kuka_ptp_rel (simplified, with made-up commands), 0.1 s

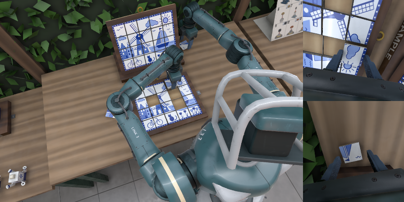R joints 90 15 -81 29 84 -95 -78, 648 -237 36, -1 2 -100, -100 -2 1, 69. L joints 92 8 -87 83 92 -94 -24, 455 -31 45, 0 1 -100, 99 -16 0, 54. Torso joints 267. Base. Camera 37 261 864, 40 -17 -90, -46 -89 -4

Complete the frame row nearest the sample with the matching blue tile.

L: GRIP(46.3)
